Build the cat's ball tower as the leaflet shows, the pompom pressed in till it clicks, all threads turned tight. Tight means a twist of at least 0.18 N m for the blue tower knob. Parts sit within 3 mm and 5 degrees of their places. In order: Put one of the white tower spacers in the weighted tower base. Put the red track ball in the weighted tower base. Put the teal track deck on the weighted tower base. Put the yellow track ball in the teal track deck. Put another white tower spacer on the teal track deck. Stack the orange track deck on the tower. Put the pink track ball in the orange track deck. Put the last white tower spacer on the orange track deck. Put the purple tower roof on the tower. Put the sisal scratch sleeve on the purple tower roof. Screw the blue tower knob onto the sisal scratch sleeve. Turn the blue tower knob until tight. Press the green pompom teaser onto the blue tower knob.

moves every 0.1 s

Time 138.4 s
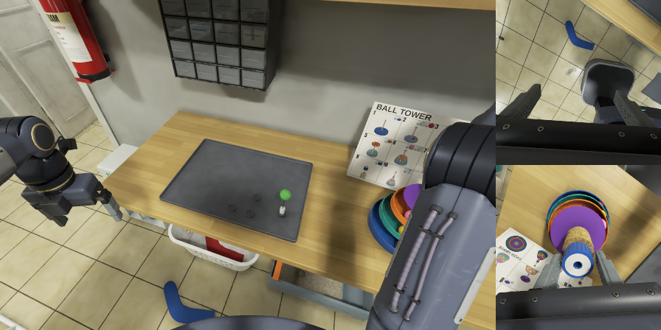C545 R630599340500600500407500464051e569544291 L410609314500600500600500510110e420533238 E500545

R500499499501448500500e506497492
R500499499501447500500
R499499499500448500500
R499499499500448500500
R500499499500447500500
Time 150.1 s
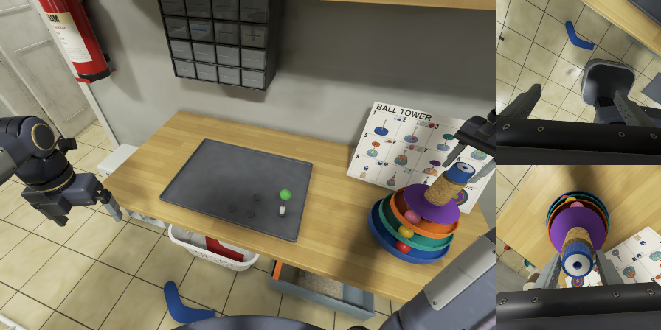C545 R630599340500600500448500585051e585542276 L410609314500600500600500510110e420533238 E500545

hold
hold
hold
hold
R499500500500502500500
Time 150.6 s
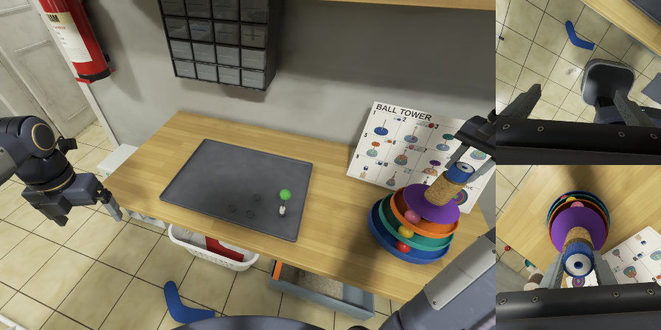C545 R630599340500600500449500586041e585542276 L410609314500600500600500510110e420533238 E500545

R499500500500519500493
R499500500500540500504
R499500499500550500500
R499500499500553500500e493498505
R499500499500553500500
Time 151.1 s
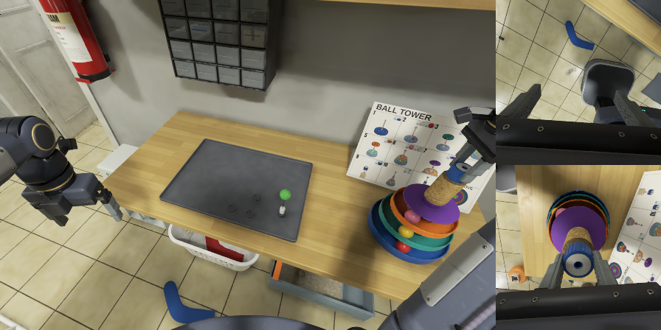C545 R630599340500600500525500597041e583542277 L410609314500600500600500510110e420534238 E500545

R499500500500553500500
R499500500500552500500
R499500500500552500500
R499500500500552500500
R499500500500552500500
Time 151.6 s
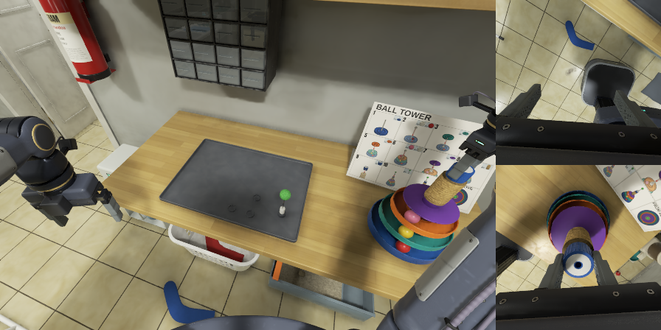C545 R630599340500600500595500532041e580541279 L410610314500600500600500510110e420533238 E500545

R499500500500551500500
R499500500500552500500
R499500500500553500500
R499500500500553500500e492501508
R499500500500551500500
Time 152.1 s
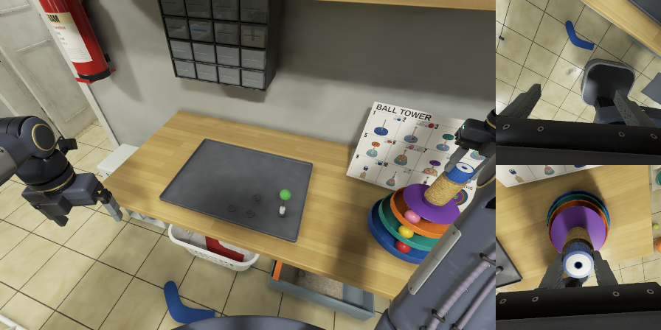C545 R630599340500600500578500438041e577541282 L410609314500600500600500510110e420533238 E500545

R499500500500550500500
R499500500500551500500
R499500500500551500500
R499500500500552500500
R499500500500553500500
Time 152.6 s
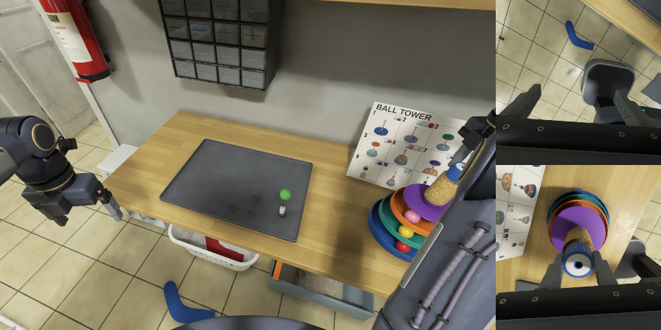C545 R630599340500600500493500400041e574542285 L410609314500600500600500510110e420533238 E500545

R499500500500552500500e491502509
R499500500500552500500
R499500500500552500500
R499500500500552500500
R499500500500553500500
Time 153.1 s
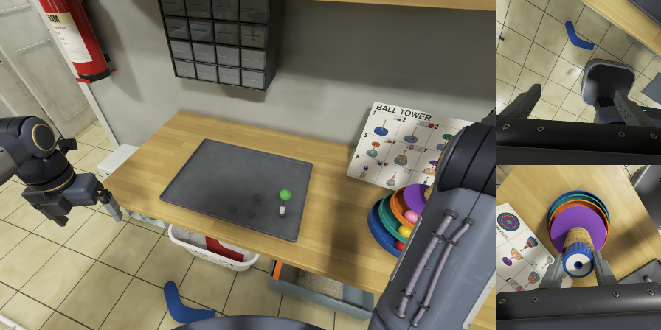C545 R630599340500600500412500452041e570543290 L410610314500600500600500510110e420533238 E500545

R499500500500553500500e490505512
R499500500500551500500
R499500500500552500500
R499500500500552500500
R499500500500549500500
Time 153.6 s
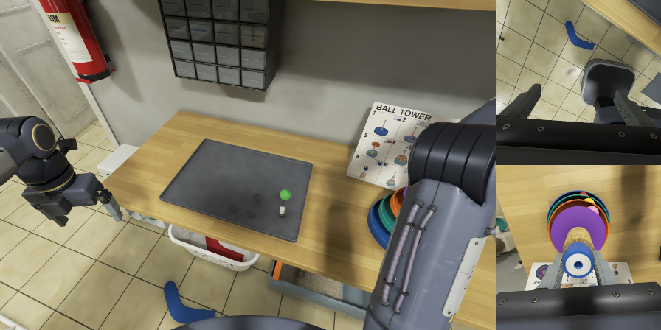C545 R630599340500600500411500546041e566546295 L410610314500600500600500510110e420533238 E500545

R499500500500532500500
R499500500500512500500
hold
hold
R500499499500500500500
hold
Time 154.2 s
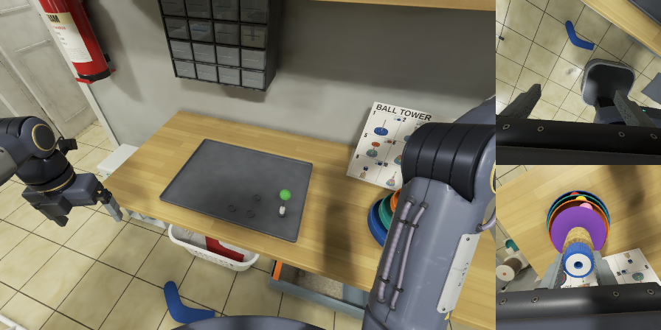C545 R630599340500600500422500563041e565547297 L410610314500600500600500510110e420533238 E500545

hold
hold
R500499499500500500500
hold
hold
hold
R500499499500500500510
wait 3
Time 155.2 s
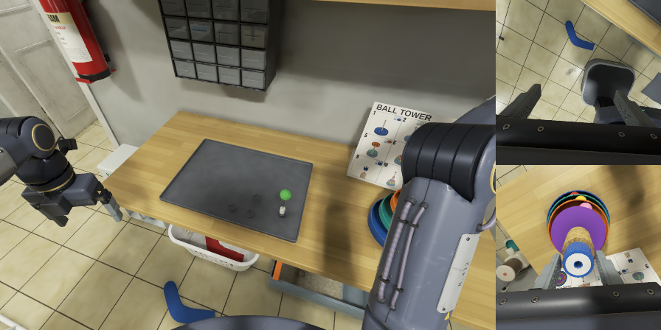C545 R630599339500600500423500563051e565547297 L410610314500600500600500510110e420533238 E500545

R500500498500496500500
R499500499500477500500
R499500500501457500500
R499499499501449500500
R500499498500448500500
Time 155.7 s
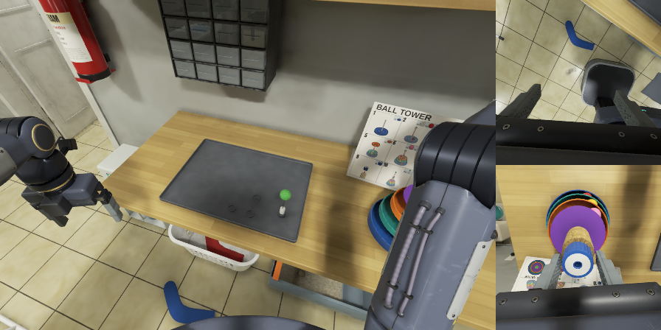C545 R630599340500600500401500515051e567544293 L410610313500600500600500510110e420533238 E500545

R500499499500447500500
R500500500500448500500
R500499499500448500500
R500499499501447500500
R499499499501448500500e505498493
